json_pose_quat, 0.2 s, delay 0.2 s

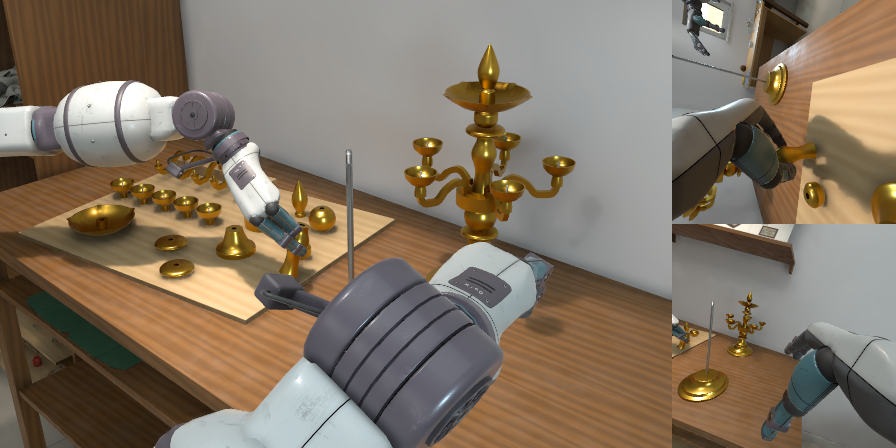R 603 -497 277, 29 43 -86, 88 23 41, 119, tips 21 -14 152, 30 130 154, 6 130 155. L 762 138 77, 58 -9 -81, 21 98 4, 16, tips 23 -33 153, 23 -83 155, 9 -56 79. Base. Camera 236 -939 664, 44 79 -42, 86 -50 -3
{"right": {"position": [0.603, -0.497, 0.277], "rotation": [0.008, -0.559, -0.785, -0.269], "gripper": 0.119, "thumb": [0.021, -0.014, 0.152], "index": [0.030, 0.130, 0.154], "middle": [0.006, 0.130, 0.155]}, "left": {"position": [0.762, 0.138, 0.077], "rotation": [0.309, 0.107, 0.945, -0.014], "gripper": 0.016, "thumb": [0.023, -0.033, 0.153], "index": [0.023, -0.083, 0.155], "middle": [0.009, -0.056, 0.079]}, "base": [0.000, 0.000, 0.000]}

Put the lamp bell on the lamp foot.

{"right": {"position": [0.603, -0.498, 0.277], "rotation": [0.008, -0.559, -0.785, -0.268]}, "left": {"position": [0.747, 0.142, 0.074], "rotation": [0.402, 0.101, 0.909, -0.036], "gripper": 0.002, "thumb": [0.023, -0.037, 0.152], "index": [0.023, -0.079, 0.153]}}
